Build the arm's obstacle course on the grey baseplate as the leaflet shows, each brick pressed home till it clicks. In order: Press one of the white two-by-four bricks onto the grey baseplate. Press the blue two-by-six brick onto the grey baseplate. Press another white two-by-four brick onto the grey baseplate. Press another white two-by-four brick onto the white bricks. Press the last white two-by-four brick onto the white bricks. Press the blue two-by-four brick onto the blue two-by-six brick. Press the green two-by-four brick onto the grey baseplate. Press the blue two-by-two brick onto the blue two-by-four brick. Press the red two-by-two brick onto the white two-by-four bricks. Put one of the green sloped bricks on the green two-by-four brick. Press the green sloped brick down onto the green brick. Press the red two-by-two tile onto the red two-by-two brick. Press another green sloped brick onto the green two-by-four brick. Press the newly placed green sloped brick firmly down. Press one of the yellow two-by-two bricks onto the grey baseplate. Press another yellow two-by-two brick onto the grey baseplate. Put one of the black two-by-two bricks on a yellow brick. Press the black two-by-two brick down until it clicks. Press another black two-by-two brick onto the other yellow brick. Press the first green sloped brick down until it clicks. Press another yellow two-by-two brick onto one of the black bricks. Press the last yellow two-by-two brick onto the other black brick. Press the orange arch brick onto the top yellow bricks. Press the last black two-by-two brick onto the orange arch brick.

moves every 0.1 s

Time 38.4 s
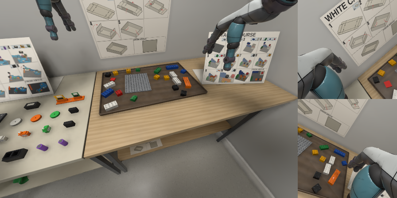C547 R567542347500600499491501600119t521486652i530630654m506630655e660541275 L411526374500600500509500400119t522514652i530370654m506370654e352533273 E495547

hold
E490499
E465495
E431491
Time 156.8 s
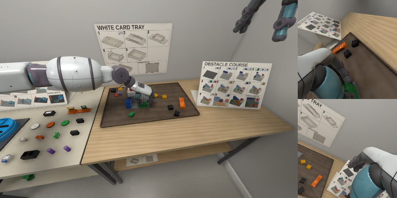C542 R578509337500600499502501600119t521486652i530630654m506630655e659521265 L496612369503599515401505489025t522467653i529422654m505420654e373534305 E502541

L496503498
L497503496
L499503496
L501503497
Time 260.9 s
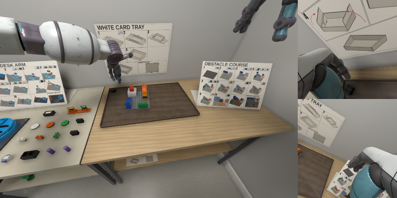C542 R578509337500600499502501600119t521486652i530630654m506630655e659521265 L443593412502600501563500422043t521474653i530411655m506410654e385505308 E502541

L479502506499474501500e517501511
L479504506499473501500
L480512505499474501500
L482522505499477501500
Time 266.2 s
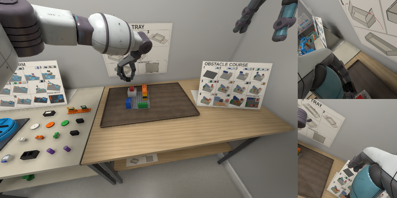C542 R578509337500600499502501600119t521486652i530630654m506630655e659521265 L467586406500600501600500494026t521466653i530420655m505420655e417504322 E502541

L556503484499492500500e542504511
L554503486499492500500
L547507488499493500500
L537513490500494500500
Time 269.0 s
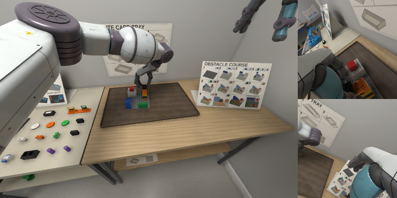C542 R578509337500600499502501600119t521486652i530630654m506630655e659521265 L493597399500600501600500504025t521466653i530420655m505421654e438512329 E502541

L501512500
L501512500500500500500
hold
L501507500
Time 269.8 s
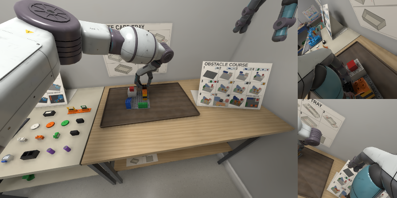C542 R578509337500600499502501600119t521486652i530630654m506630655e659521265 L493597399500600501600500504025t521466653i530420655m505420654e438511328 E502541

hold
L500501500t502480495i500513496m501506498
Lt501493499i500505499m500502499
Lt500501500i500499500m499500500
Lm500499500
Li500499500m500499500
Lt500500499m500499500
L500499500t500502500i500497500m500497500
L500496500t500507500i500492500m500492500
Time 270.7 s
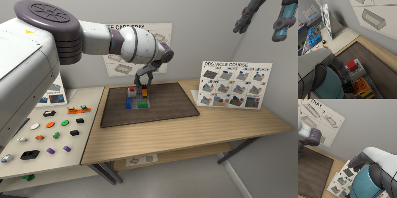C542 R578509337500600499502501600119t521486652i530630654m506630655e659521265 L493597399500600501600500504031t521469653i530417655m505418655e438511328 E502541

L500489500t500510500i500489499m500490499
L500482500t500511500i500489499m501489499
L500470500t500510500i500490500m501490500
L500459499t500510500i500490500m500490500e499478494
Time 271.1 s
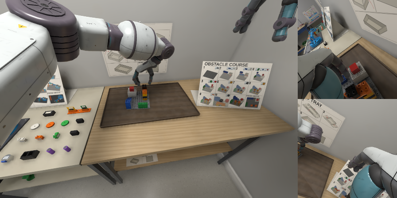C542 R578509337500600499502501600119t521486652i530630654m506630655e659521265 L493589399500600501600500504056t521481653i530404654m506404654e437508327 E502541

L498450496m500492500e497472492
L496447492t500503500i500496500e494470490
L492453488e489468487
L488465482e487466485
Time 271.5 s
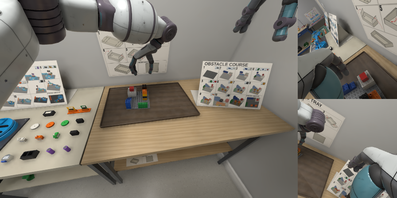C542 R578509337500600499502501600119t521486652i530630654m506630655e659521265 L491568396500600502600500504070t521487653i530397655m506397654e434495323 E502541

L483480478e480473486
L481493475e475483488
L483500478
L488501485
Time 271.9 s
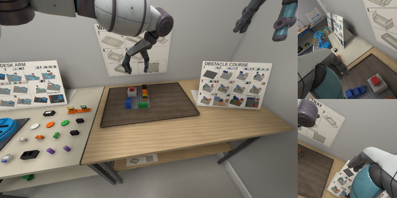C542 R578509337500600499502501600119t521486652i530630654m506630655e659521265 L484563386500600502600500504070t521487653i530397655m506397654e425486317 E502541

L495500492
hold
hold
hold
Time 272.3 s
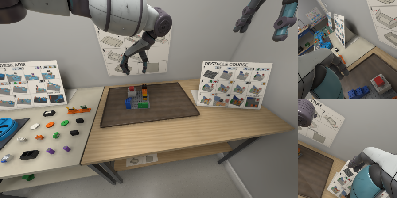C542 R578509337500600499502501600119t521486652i530630654m506630655e659521265 L483563384500600502600500504070t521487653i530397655m506397654e423486317 E502541

hold
hold
hold
hold
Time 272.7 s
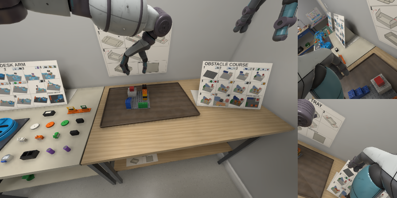C542 R578509337500600499502501600119t521486652i530630654m506630655e659521265 L483563384500600501600500504070t521487653i530397655m506397654e423486317 E502541

hold
hold
hold
hold
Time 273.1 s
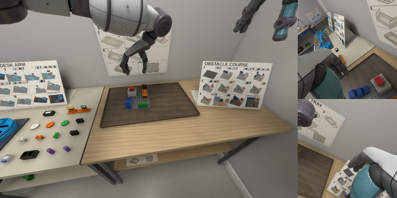C542 R578509337500600499502501600119t521486652i530630654m506630655e659521265 L483563384500600501600500504070t521487653i530397655m506397654e423486317 E502541

hold
hold
hold
hold
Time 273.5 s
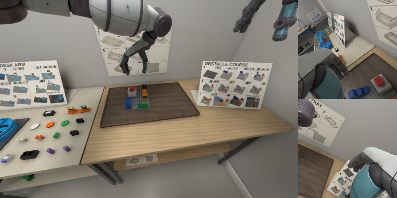C542 R578509337500600499502501600119t521486652i530630654m506630655e659521265 L483563384500600501600500504070t521487653i530397655m506397654e423486317 E502541

done
